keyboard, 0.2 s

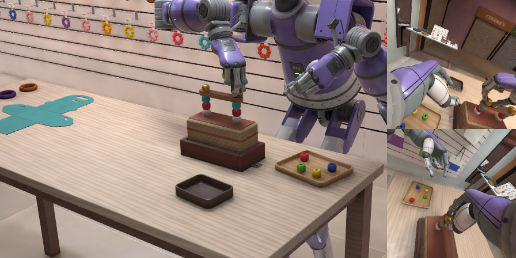R 84 531 1631, 0 100 1, 31 1 -95, 14, tips 16 32 124, 23 62 125, 6 60 125, -10 41 58. L 219 510 1557, -78 57 25, 30 0 95, 22, tips 15 -21 125, 15 -73 125, 6 -44 74, -10 -40 66. Base. Camera 736, -2 36 93, 100 5 0

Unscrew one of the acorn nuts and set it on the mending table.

R> s1 q22 l1 x14 ring 0 1 -2
